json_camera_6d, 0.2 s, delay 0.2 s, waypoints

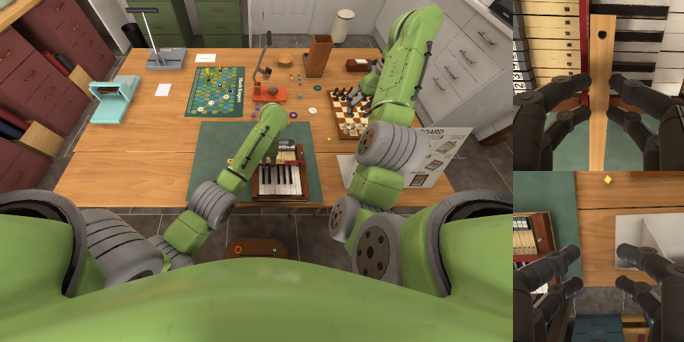R 376 -223 633, 0 45 90, 100 0 0, 34, tips 18 -25 147, 18 25 147, -18 25 147, -18 -25 147. L 47 -47 744, -1 46 89, 0 89 -46, 16, tips 18 17 147, 18 -15 146, -18 -15 147, -18 17 147. Base. Head 0 63. Camera 1568, 0 -45 -89
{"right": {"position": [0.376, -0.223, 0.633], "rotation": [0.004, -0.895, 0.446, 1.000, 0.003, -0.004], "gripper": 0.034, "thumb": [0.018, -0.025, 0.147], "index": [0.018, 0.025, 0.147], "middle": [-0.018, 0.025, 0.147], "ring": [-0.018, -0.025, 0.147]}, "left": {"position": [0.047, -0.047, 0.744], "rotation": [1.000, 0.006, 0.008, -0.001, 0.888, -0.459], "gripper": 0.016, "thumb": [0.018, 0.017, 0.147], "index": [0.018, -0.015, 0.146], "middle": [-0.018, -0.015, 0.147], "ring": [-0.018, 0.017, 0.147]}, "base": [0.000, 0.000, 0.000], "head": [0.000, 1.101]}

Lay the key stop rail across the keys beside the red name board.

{"right": {"position": [0.376, -0.222, 0.632], "rotation": [0.004, -0.895, 0.447, 1.000, 0.003, -0.003], "gripper": 0.034, "thumb": [0.018, -0.025, 0.147], "index": [0.018, 0.025, 0.147], "middle": [-0.018, 0.025, 0.147], "ring": [-0.018, -0.025, 0.147]}, "left": {"position": [0.131, -0.094, 0.766], "rotation": [1.000, 0.004, 0.002, -0.003, 0.894, -0.447], "gripper": 0.001, "thumb": [0.018, 0.011, 0.145], "index": [0.018, -0.006, 0.144], "middle": [-0.018, -0.007, 0.144], "ring": [-0.018, 0.007, 0.144]}, "base": [0.000, 0.000, 0.000], "head": [0.000, 1.098]}
